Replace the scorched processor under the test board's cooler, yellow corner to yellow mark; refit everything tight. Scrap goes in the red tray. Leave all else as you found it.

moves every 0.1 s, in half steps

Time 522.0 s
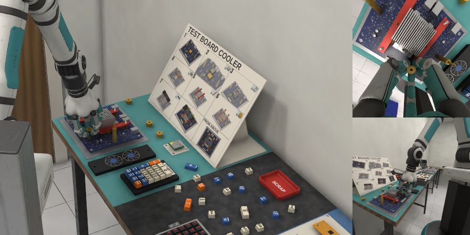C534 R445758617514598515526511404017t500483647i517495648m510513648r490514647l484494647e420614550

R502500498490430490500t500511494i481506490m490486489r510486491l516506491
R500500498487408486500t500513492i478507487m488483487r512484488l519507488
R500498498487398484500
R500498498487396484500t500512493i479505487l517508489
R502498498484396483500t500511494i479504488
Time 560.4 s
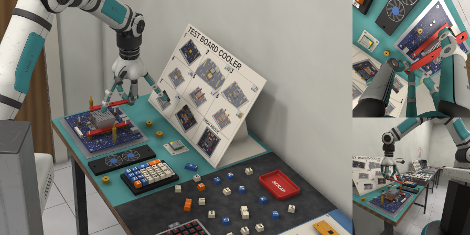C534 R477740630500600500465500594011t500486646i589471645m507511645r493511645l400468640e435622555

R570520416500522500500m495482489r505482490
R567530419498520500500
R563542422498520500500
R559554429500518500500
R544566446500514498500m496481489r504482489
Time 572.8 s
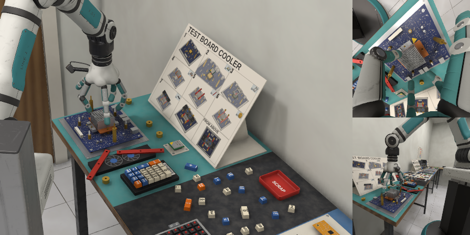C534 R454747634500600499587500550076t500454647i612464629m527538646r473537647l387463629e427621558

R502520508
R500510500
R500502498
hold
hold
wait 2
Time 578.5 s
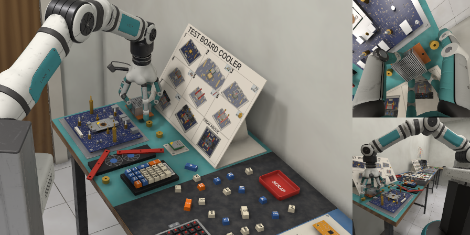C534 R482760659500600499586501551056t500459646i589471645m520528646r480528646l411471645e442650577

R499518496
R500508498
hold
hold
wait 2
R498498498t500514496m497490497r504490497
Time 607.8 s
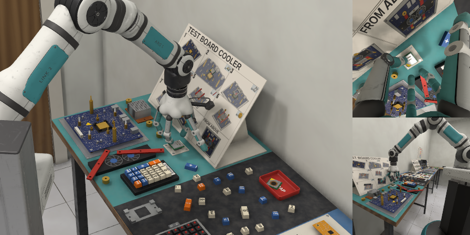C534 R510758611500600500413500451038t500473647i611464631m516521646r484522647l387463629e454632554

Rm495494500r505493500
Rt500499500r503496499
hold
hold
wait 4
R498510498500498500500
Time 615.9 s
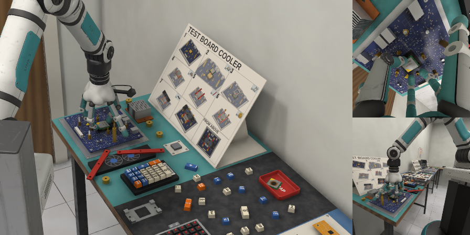C534 R452762632498600500413499451039t500473646i609465633m516522647r484522647l388464630e428627564

Ri504498496
hold
hold
R500482498t500496500m502503500r498503500
R502464498500502500500t500493500m504506500r496506500
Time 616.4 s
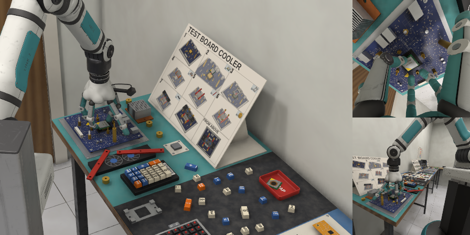C534 R452761632498600500413499451040t500472646i612463630m516523647r483523647l388463630e428626564

R505440487500516500500t500492500m505507500r495507500
R511426473500536500500
R518430451500566500500t500497500
R525446432498594500500
R529462423498608500500
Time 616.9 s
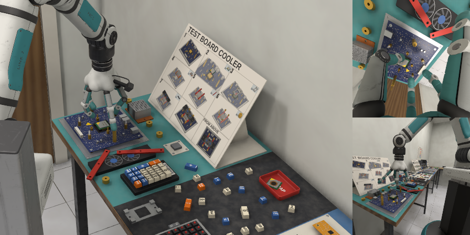C534 R456744621499600501400499505057t500464646i612463630m521530647r479530647l388463630e426616551

R531472422498610500500
R531480422498610500500
R531484422496610501500
R529488423496610501500
R529492423498610500500
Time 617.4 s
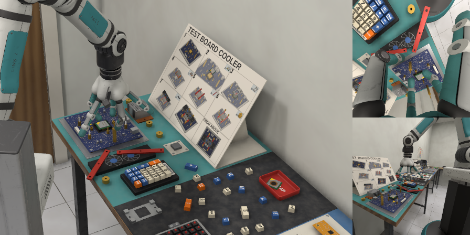C534 R463739603499600501443499582057t500464646i612463630m521530647r478530647l388463630e426609537

R531494422498610498500
R531496422498610498500
R529498423498610500500
R528500421498610500500
R529502423498610500500
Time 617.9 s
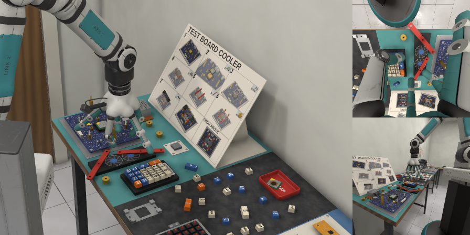C534 R471739582499600501541500591057t500464646i612463630m521530647r478530647l388463630e425605526

R529506423498610500500
R531508422498610498500
R531510422498610498500
R529512424498608500500
R529516423500608500500
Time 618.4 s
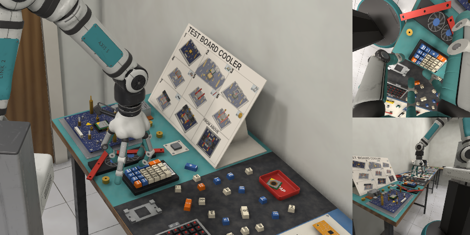C534 R480742559499600501600501503057t500464646i612463630m521530647r478530647l388463630e425604519

R529522423498610498500
R529528423498610498500
R529538424498610500500
R528548429500604500500
R520558449498574498500
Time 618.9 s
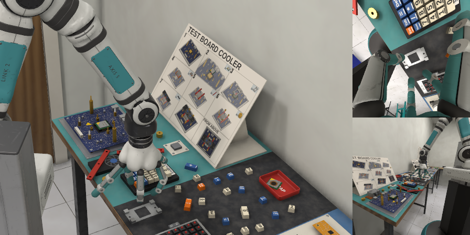C534 R487751541499600501564501423057t500464646i612463630m521530647r478530647l388463630e433606517

R510562471498542498500
R504550489500518498500
R500532498
hold
R498502500
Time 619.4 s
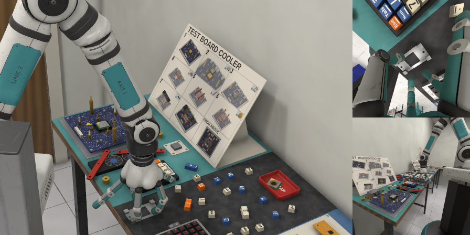C534 R489762537500600501548500412057t500464646i612463630m521530647r478530647l388463630e443610520

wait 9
R498500500
hold
hold
hold
R500512502498496500500
R498526502498494500500
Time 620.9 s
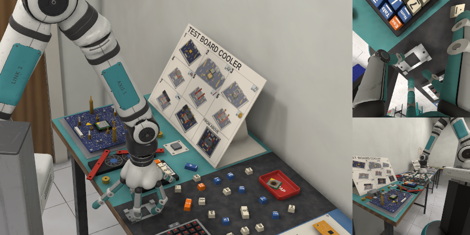C534 R489763538500600500549500413057t500464646i612463630m521530647r478530647l388463630e444610520

R498530502
R500522500500498500500
R500512500
hold
hold
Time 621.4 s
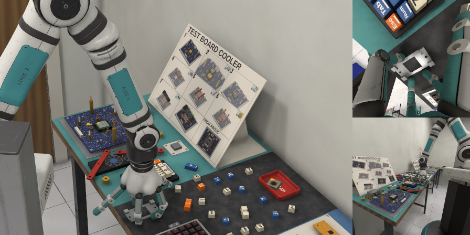C534 R489767538500600500551500414057t500464646i612463630m521530646r478530646l388463630e448613522

Rt500503500m499497500r502497500
Rt500504500m498496500r503496500
Rt500504500
Rt500504500m498497500r503496500
Rt500504500m498497500r503496500
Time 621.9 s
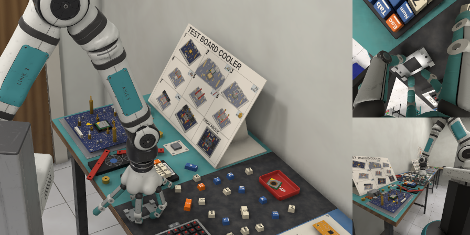C534 R489767538500600500551500414048t500468646i612463630m519526646r481525646l388463630e448613522

Rt500504500m498497500
Rt500504500m498497500r503496500
Rt500504500m497497500r500500501
Rt500504500m500501500
Rt500502499m499498499r502497499
Rt500508496i497501503m495493496r505493496l502501502
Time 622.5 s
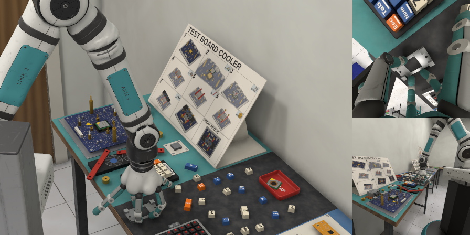C534 R489767538500600500551500414043t500472646i612463630m517525647r483524647l388464630e448613522

Rt500513494i494502505m492488495r508488494l505502504
Rt500516493m491487494r509487493l508502506
Ri494502505l506502505
Ri494502505l506502505
Ri494502505l506502504
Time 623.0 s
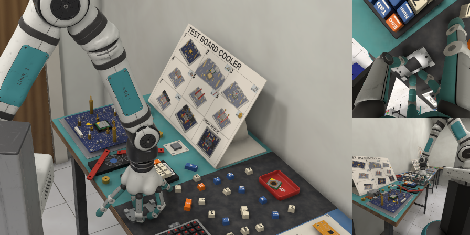C534 R489767538500600500551500414039t500472646i604466637m512524646r487524646l396466637e448613522

Ri494502504l506502504
R498496500i496502503l506502504
R498486500i497501502l507502504
R498466502t500516492i496502502l507502504
R497442505i498501501m497488495
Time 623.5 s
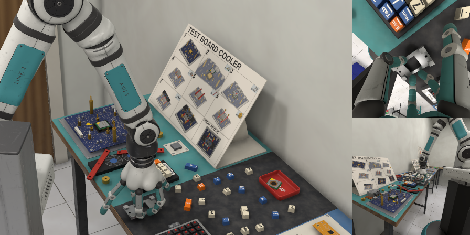C534 R489764538500600500551500414039t500471647i598468641m512524646r488524646l406469643e445611521

R490430522i498501501l504501502
R480428551i496501502
R471436576
R465448589l502501501
R463460596i497501501
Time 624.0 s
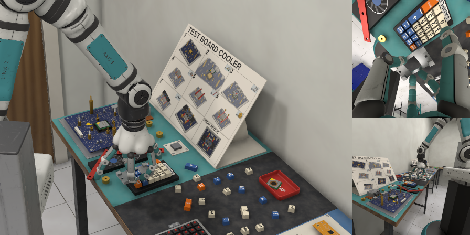C534 R482746555500600499551499414039t500471647i592470644m512524646r488524646l410471645e429605520

R463468599
R461474600i497501501
R461480600
R462486602
R462490604
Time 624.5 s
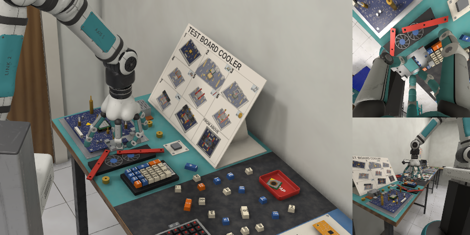C534 R471740582500600499551499414039t500471647i589471645m512524646r488524646l410471645e425605527

R460494602
R460496602
R462500602
R462506602
R461512600
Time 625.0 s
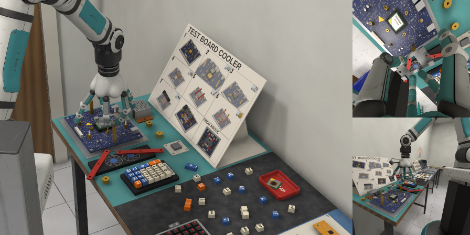C534 R462740607500600499551499414039t500471647i589471645m512524646r488524646l410471645e426610541

R461518598
R464530591
R468548582
R478558560
R488558531
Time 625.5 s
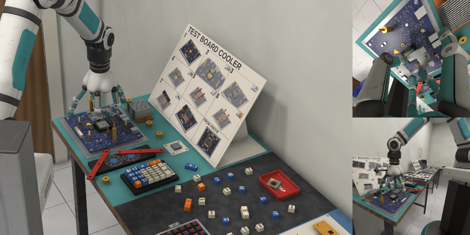C534 R453751631500600499551499414039t500471647i589471645m512524646r488524646l410471645e427621559

R498546509
R500532498
R502516498
R500506498
hold
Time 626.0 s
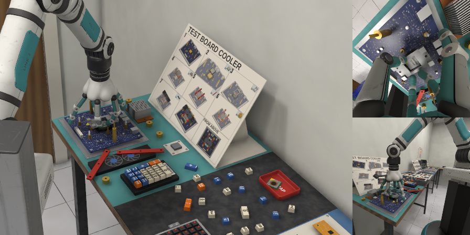C534 R452759632500600500551500414039t500471647i589471645m512524646r488524646l410471645e428625563

hold
hold
hold
R502498498
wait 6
R501496496
hold
R500498498
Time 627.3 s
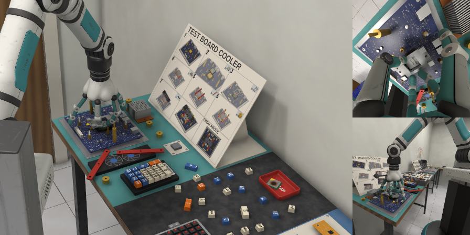C534 R453759632500600500551500414039t500471647i589471645m512524646r488524646l410471645e428625563

hold
hold
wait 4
R501504496502502500500
R501510494
R501514496502502500500
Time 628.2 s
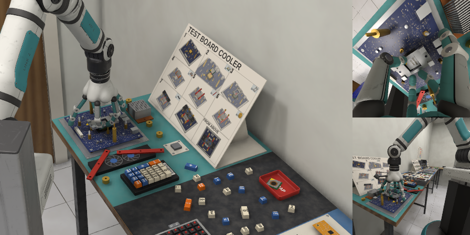C534 R453760631500600500550500414039t500471647i589471645m512524646r488524646l410471645e428625563

R500512498
R500506498
hold
hold
Rt500513494i502500499m498491496r503490496l498499499
Rt500501497i505499498m504500499r496500499l489496494
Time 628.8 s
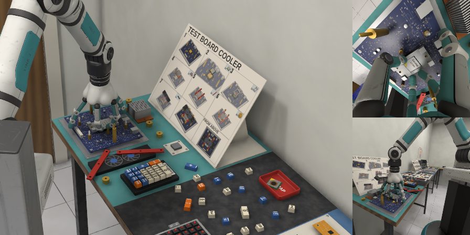C534 R452762631500600501550501413039t500471646i589471645m512524646r488524646l410471645e428626564

R500498498500498500500t500487500i514495492m512511501r488510501l481494488
Rt500482500i517494489m514514501r486514501l483495488
Rt500483501i515495489m512513501r488513501l487496489
R502496500t500490501i511497491
R502484502t500492501i507498494r497503500
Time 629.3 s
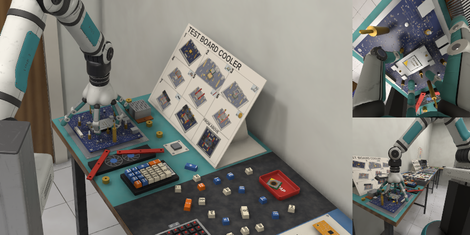C534 R452762631500600500551500414073t500457646i609465633m527537646r473537646l389464631e428626564

R506470507502496500500m501501500l498499498
R520458518502472500500t500495501
R537454531500446500500t500499500
R554460546498422500500t500502500
R562470554498408500500t500503500
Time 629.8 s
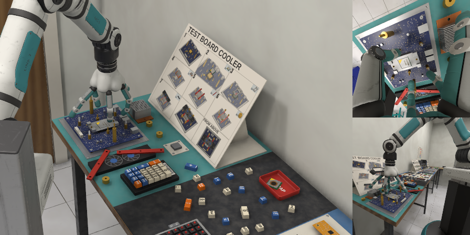C534 R458753636500600501572501431079t500451647i612464629m528538646r473538646l388463629e430626563

R565482558500402500500
R565488558502402500500
R565496556500402500500
R560504553500406498500
R550514545502422498500
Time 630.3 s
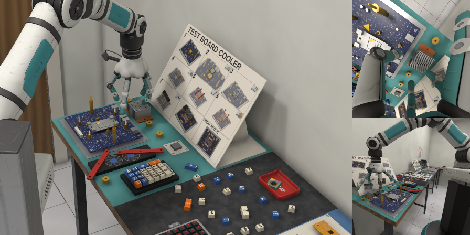C534 R476750653500600500598500522078t500453647i612464629m528538646r473538646l388463629e438640572

R537520533502440500500
R522520520500464500500
R510516508500484500500
R502508502502494500500
R500502498
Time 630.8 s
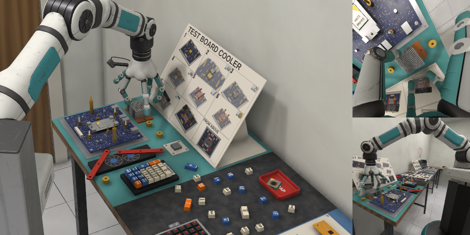C534 R482755659500600500586500551077t500453647i612464629m528538646r473538646l388463629e442648576

hold
hold
R498506498
R498516498500498498500
R498526498
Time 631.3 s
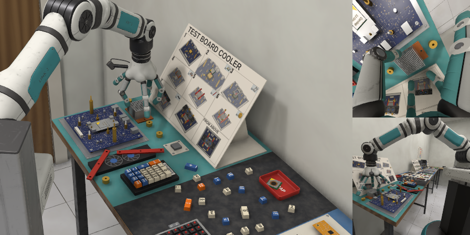C534 R482757659500600500586500551077t500453647i612464629m528538646r473538646l388463629e442649577

R500528498
R499524496
R500514498
R500506498
hold
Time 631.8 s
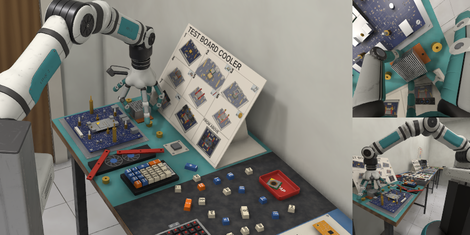C534 R482763659501600500586500551077t500453647i612464629m528538646r473538646l388463629e442652578

hold
hold
Rt500504500m498497500r502498500
Rt500505500m497496500r503496500
Rt500506500
Rt500506500m497496500r502496500
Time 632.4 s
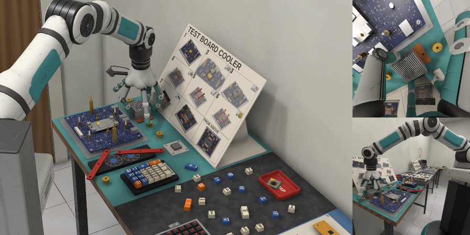C534 R482763659500600500586500551068t500458647i612464629m525534646r475534646l388463629e442652578

Rt500501499m497496500r502496500
Rt500500499r503496500
Rt500499500m497496500
Rm497496500r503497500
Rm500499500r500499500
Rt500507498i498500502m497496498r503496498l501500501
Rt500515495i496501504m494491496r506491496l503501503
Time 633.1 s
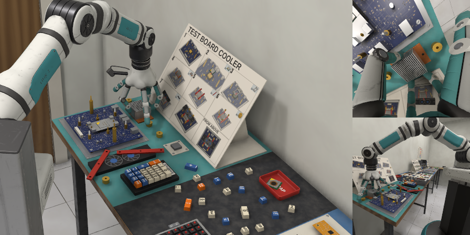C534 R482763659500600500586500551060t500459646i612464630m521530646r479530646l388463629e442652578

Rt500519493i494502505m491488495r508488495l506502505
Rt500517494i494502505m492488495l506502505
Rt500517494i494502505m493487495r508487495l506502505
Ri494502505l506502505
Ri494502504r507487495l506502504
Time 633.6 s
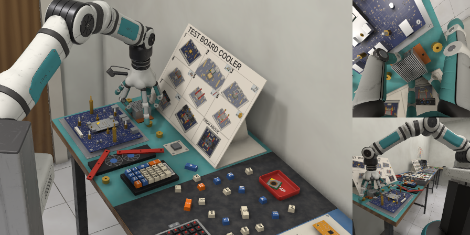C534 R482763659500600500586500551057t500461646i603466638m520529646r480529646l397466637e442652578

Ri494502504r506487496l506502504
Ri494502504l506502504
Ri493502504l506502504
R498496498m495487495l507502504
Rr505487495l507502504
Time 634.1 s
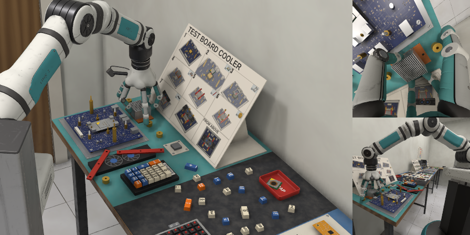C534 R482763659501600500586500551057t500461646i594469643m520529646r480529646l406469642e442652578

Ri496501502l506502503
hold
hold
R500484498i498501501m495486495r505486495
R499472496
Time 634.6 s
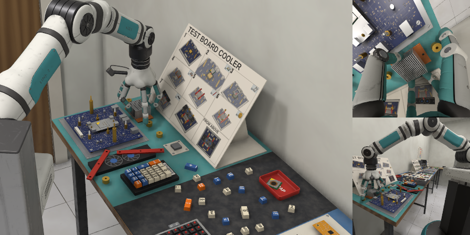C534 R482762659501600500586500551057t500461646i590470645m520529646r480529646l410471645e442651578

R492452489
R479438480
R458432464
R440438447
R427450435500502500500t500518493m496487495r504486495
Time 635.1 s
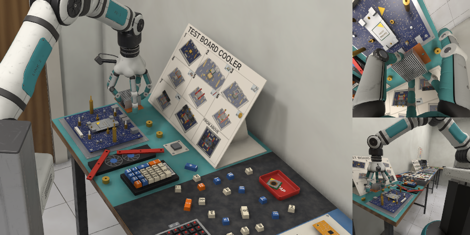C534 R472747650501600500586499551057t500460646i590471645m520529646r480529646l410471645e436636570

R424464430
R424484430
R429502435
R448522454
R472534473
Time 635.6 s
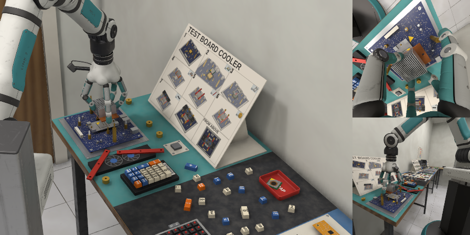C534 R455747635501600501586499551057t500460646i590471645m520529646r480529646l410471645e427622559

R490534490m497486495r503486495
R497522496
hold
hold
R502496498
hold
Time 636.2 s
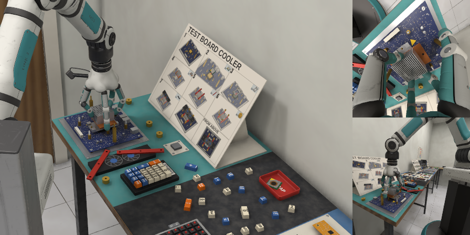C534 R454752634501600500586499551057t500460646i590471645m520529646r480529646l410471645e427623561

hold
R500496498500502500500
R500500498
R499506496502500500500
R499510496m498486496r503485495
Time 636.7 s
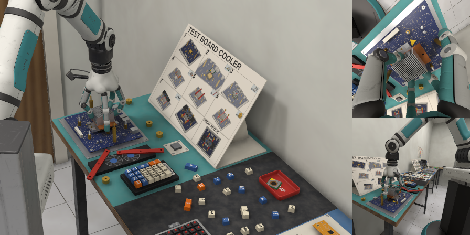C534 R454753634501600501587499550057t500460646i590471645m520529646r480529646l410471645e427623561

R499512496
R502512498
R500512498
R500508498
hold
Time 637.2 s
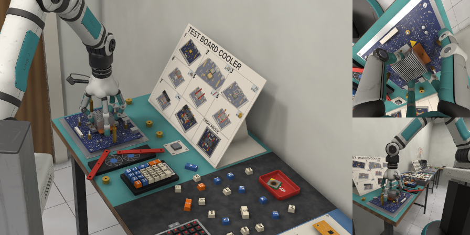C534 R454757634501600501587499550057t500460646i590471645m521528646r480528646l410471645e428625563

hold
hold
Rr502485495
hold
R500498498
R500500498
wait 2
Rt500509497m499493498r501493498
R500500498502498500500t500499500m500499500r500499500
Rm500501500r499500500
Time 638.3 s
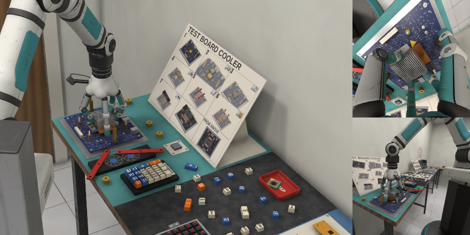C534 R454757634501600501586499551058t500459646i590471645m520529646r480529646l410471645e428625563

R499500496500500500500m501501500r499501500
Rt500499500
Rm501500500r499501500
Rt500495500i502500499m504503500r496504500l498500499
R500496498i512496493m506506500r494506500l489496494
R500484498t500498500i515495491m506506500l487496492
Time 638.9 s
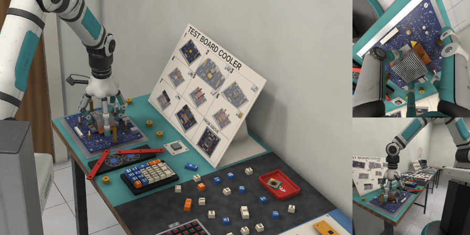C534 R454757634501600501586499551072t500454646i596469642m525534646r475535646l405469642e428625563

R502470500i515495490m503504500r498503500l487496492
R502466500t500501500i512496491m501501500l488496491
R502468500t500501500i509497493l491497493
R500480498l492498494
hold
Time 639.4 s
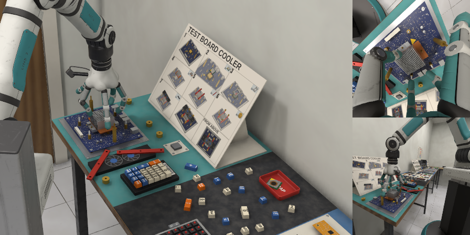C534 R454750634501600501586499551074t500455646i611464631m527537646r474536646l390464631e427622560

Ri502499498
hold
R501496496t500501500m499499500r500499500
R501492484500502500500t500505500i501500499m497496500r503496500
R499484467500506500500t500508500m495493500r505493500
R498478441500514500500t500510500m494492500r506492500
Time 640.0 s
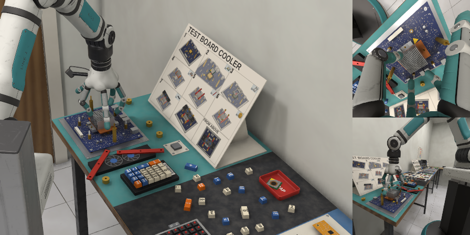C534 R454749631501600501587499549066t500459646i612464630m525533646r476533646l387464629e426620557

R497474417500522500500t500511500m493491500r507491500
R495476399500530502500t500511500m493491500r507491500
R496480391500538502500t500511500m493490500r507491500
R495488387498542500500t500510500m493490500r507491500
R495494387498544500500t500506498i501500499m496495498r503495498l501500500
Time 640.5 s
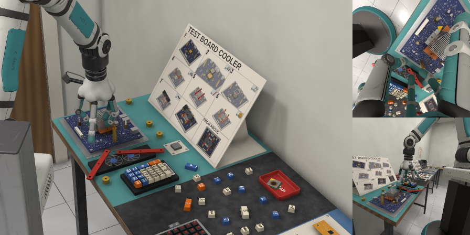C534 R453744608501600502597499525036t500475647i611464631m516522647r485522647l387464629e423609539

R495500387498546500500t500501500i502499498m499499500r500499500l500499500
R495508389498546500500t500502500m499499500r501499500
R496526393498546500500t500504499i501499498m497496499r502497499l500499500
R496542403498542502500t500515492i498501502m491488493r509488493l504501503
R498554431498530500500t500500501i501500499m499499501r501499501l500501500
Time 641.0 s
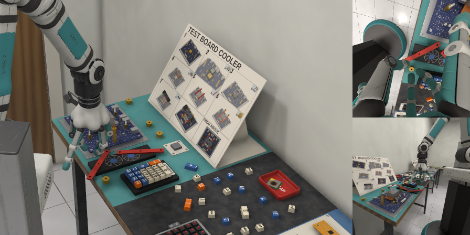C534 R452749576500600501598500480018t500484644i610464632m510514645r490515644l389463630e420604525

R499558464500516500500t500502499i502500498m498498499r501498499l500501500
R499548486500506500500t500508496i499500501m496494496r504494496l504502504
R501532496t500496502i503499497m503503502r498503502l498499499
Rm504505503
R500502500
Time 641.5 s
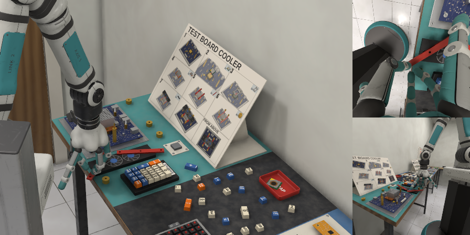C534 R452759571500600500596500473017t500484645i610464632m510513645r490514645l388464630e425607532

hold
Ri503499497
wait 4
R502500500
hold
hold
